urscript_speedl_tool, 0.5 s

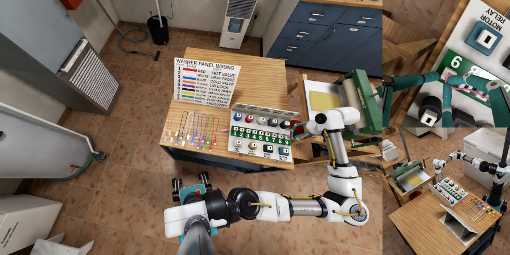R 648 809 253, -2 100 1, -98 -2 19, 11, tips 0 -20 199, 6 5 199, -6 5 199. Base. Head -11 69. Camera 887, 0 93 36, 100 0 0

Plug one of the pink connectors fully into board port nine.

speedl(in_tool([0.001, 0.000, -0.030, 0.00, 0.00, 0.00]), a=5)
rq_move(208)
set_thumb([0.000, 0.000, 0.000])
set_index([0.024, 0.018, -0.002])
set_middle([-0.025, 0.018, -0.001])
set_base([0.000, 0.000, 0.000])
set_head([0.00, 0.00])
